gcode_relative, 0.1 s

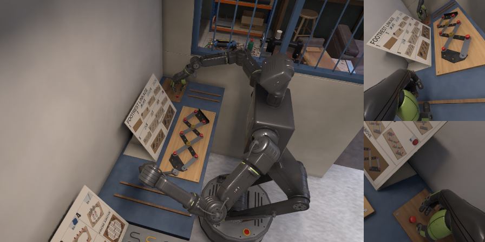R 536 -396 867, -1 1 -100, 95 30 0, 24, tips 15 27 124, 24 66 126, 6 67 125, -10 40 66, -22 39 60. L 490 338 920, 0 0 -100, -38 93 0, 18, tips 17 -24 106, 17 -70 108, 6 -43 74, -10 -40 66, -21 -39 60. Base. Camera 270 936 1950, 12 -69 -71, -98 -21 4

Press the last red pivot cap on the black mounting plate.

T1 G91 G1 X-0.1 Y0.2 Z-2.2 A0.0 B0.0 C0.0 S23.9
T2 G91 G1 X0.0 Y0.0 Z0.0 A0.0 B0.0 C0.0 S17.8
